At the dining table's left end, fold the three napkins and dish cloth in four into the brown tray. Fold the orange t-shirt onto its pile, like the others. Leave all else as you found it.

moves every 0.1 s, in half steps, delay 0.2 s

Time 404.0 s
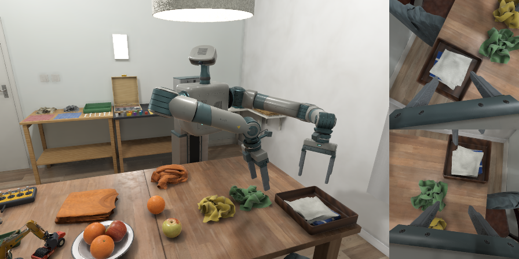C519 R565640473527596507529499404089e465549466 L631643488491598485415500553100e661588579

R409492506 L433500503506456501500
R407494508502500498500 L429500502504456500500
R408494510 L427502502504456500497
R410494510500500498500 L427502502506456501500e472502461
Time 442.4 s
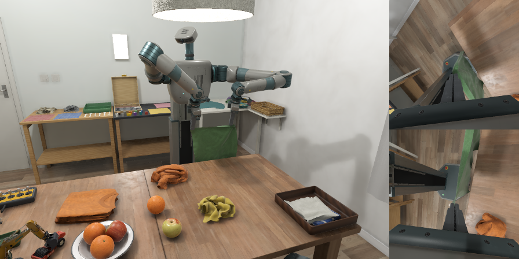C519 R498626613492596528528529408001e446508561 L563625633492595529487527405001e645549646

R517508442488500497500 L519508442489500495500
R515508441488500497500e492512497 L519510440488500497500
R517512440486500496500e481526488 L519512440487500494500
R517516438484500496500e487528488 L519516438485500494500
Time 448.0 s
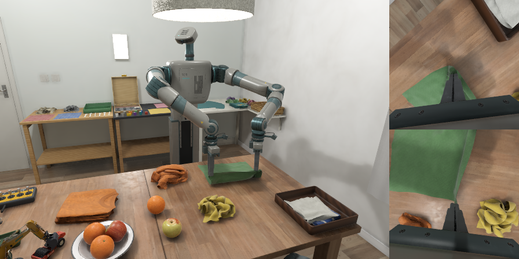C519 R522663538501600494529494404001e451547555 L588665555502600495477495403001e630566627

R491468545492500497500 L490470539494500497500
R491470543492500497500 L492472537494500499500
R491472543494500499500 L492474537494500499500
R489474543494500499500 L492476537494500497500
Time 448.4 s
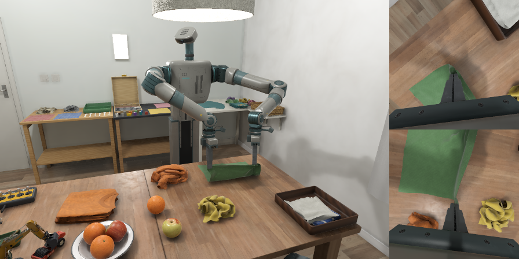C519 R521656546503599489528488405001e448542555 L587658562503599490477491403001e634562631

R489476543494500499500 L490478537494500497500
R489478541492500497500 L490480537494500497500
R491484541492500497500 L490484535494500497500
R491488543492500497500 L492488535494500497500
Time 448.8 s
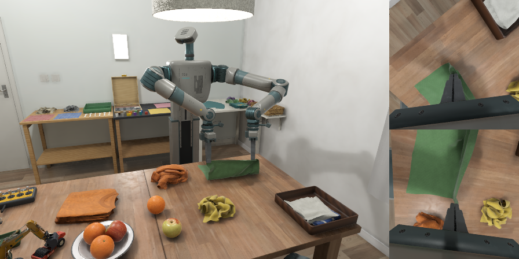C519 R520652553504599485528484405001e447538555 L585655568504599486477488403001e638561636

R491496543492500497500e506494501 L492496535492500497500
R491502543490500497500 L492502537492500497500
R491508543490500497500 L490508537492500497500
R491514543490500497500 L490512537492500497500
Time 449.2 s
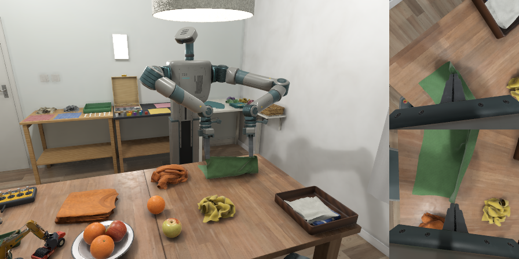C519 R519651561506598480528479406001e447537555 L584654574506598482477484404001e641561640

R491518541490500497500 L492516537492500497500
R489522541490500497500 L492518537492500497500e508514519
R491522541490500497500 L490522537492500497500e506516517
R491524541490500497500 L490522535492500497500e506518517
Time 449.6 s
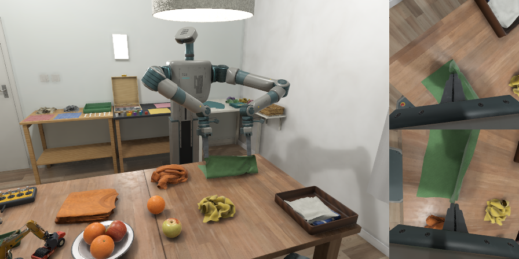C519 R517654568508596474527473408001e450541555 L583657581507597477477480405001e643564644

R491524541492500497500 L492522533492500497500e504522517
R492526539492500497500 L492522533492500499500e504522519
R492526537492500497500 L490524531492500499500
R492530537492500497500 L490526531494500497500
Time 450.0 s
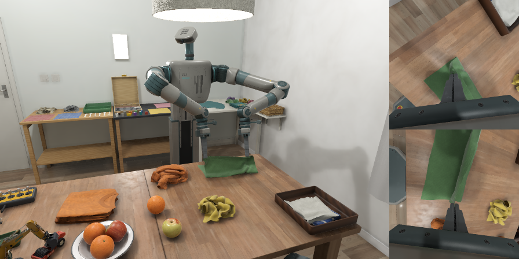C519 R516658574509595469527468409001e453547555 L582660586509596473476476406001e644567647

R492532535492500497500 L490528531494500497500
R490532535492500497500e509558507 L493528529494500497500
R490532533492500497500e499572510 L493530529492500497500
R492530531492500497500e499572512 L493528527492500497500
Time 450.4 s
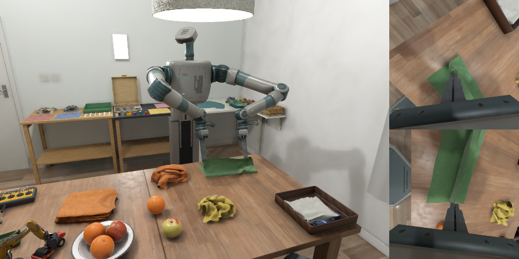C519 R515665581510593465527463411001e456556557 L581666592510595469476472407001e644572650

R493530529492500497500 L493526525492500497500
R493528529492500497500 L493526523494500499500
R493526527492500499500e503556512 L493524523494500499500
R495524526494500499500e492564515 L493522523
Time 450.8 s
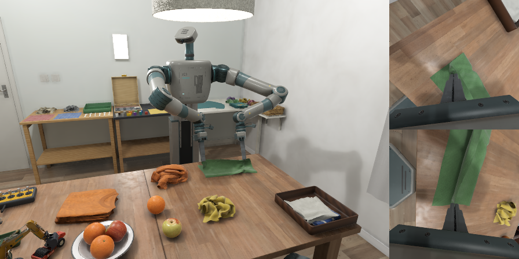C519 R514670586512591460526459413001e457567559 L580671596511593465476468408001e644577653

R493522525494500499500e492560515 L494520521496500498500
R493520523 L494518519496500498500
R494520521496500498500 L492518519
R494520519496500498500 L494516519496500500500e498524518
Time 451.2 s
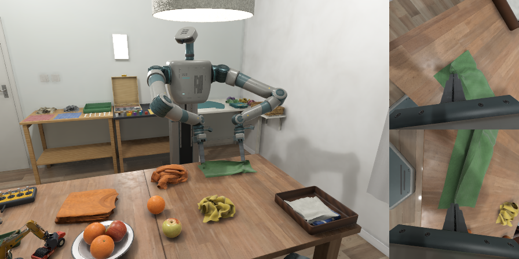C519 R514674590512590458526456414001e456577561 L579675599512592463475467409001e643581656

R496520520496500498500e501534512 L496516518496500500500e498528522
R496516518496500498500e496538514 L496514516e497528526
R497510512e495528511
R495504506498500500500 L498502504498500500500
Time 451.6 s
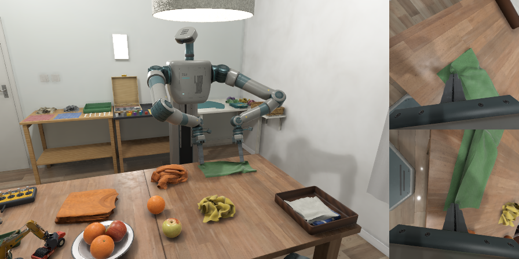C519 R513678594513589456526454415001e457583563 L579678602512591461475465410001e643585659

R498500502 L498500502
hold
hold
hold
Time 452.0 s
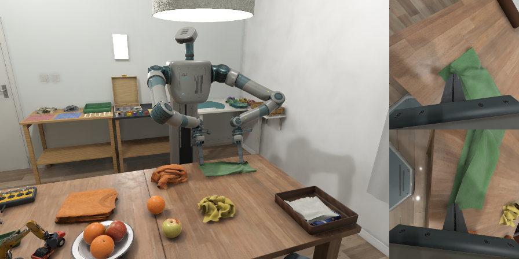C519 R513679595513588455525453415001e456585564 L579679603512591461475464410001e643586660

hold
R496500500 L496498500
hold
L496498500
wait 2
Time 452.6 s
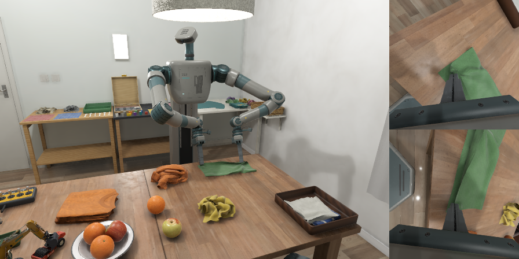C519 R513679594513588455525453415001e456585564 L578679603512591461475464410001e643586660

R496496502504500500510 L498492500508496503517
R496496502510500503518 L500488500517490508535
R496496500514500504500 L500486498523486511500
R498498500514498504510 L500490498525486511518
R498498502514498504500 L502492498525486511500
